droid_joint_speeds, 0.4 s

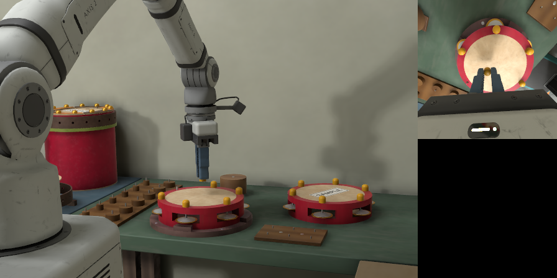R joints 8 50 83 0 47 53, 684 -89 107, 1 0 -100, -87 -49 -1, 14. Torso joints 511. Base. Camera -573 -436 397, 95 25 -16, 25 -97 -2

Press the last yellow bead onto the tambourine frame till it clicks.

[-0.24, 0.12, -0.26, 0.00, 0.14, 0.25, 1.00, 0.000, 0.000, 0.000, 0.000]
